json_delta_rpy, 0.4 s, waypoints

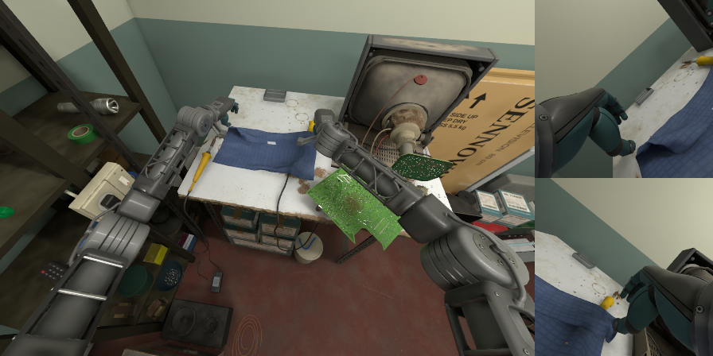R 820 -96 837, 50 -3 -87, 87 3 50, 41, tips 15 19 124, 21 75 125, 4 75 125, -12 75 122. L 837 237 840, 51 -2 -86, -82 28 -50, 40, tips 15 -19 124, 21 -74 125, 4 -74 125, -13 -75 122. Base. Head 8 55. Camera 232 10 1320, 57 8 -82, 14 -99 0

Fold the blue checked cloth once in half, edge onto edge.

{"right": {"position": {"x": -69.0, "y": 1.7, "z": 0.8}, "rotation": {"roll": 1.4, "pitch": 26.9, "yaw": 0.4}, "grip": 0.43, "thumb": {"thumb_x": -0.7, "thumb_y": -0.3, "thumb_z": 0.2}, "index": {"index_x": 0.1, "index_y": 0.0, "index_z": -0.3}, "ring": {"ring_x": 0.0, "ring_y": 0.1, "ring_z": 0.0}}, "left": {"position": {"x": -69.0, "y": 6.3, "z": -0.2}, "rotation": {"roll": 1.4, "pitch": 26.4, "yaw": 3.4}, "thumb": {"thumb_x": 0.0, "thumb_y": 0.6, "thumb_z": 0.2}, "index": {"index_x": 0.0, "index_y": -0.6, "index_z": 0.0}, "middle": {"middle_x": 0.0, "middle_y": -0.5, "middle_z": 0.1}, "ring": {"ring_x": -0.3, "ring_y": 0.5, "ring_z": -0.3}}, "base": {"forward": 0.0, "left": -0.1, "turn_left": 0.0}, "head": {"pan": 0.1, "tilt": 0.0}}
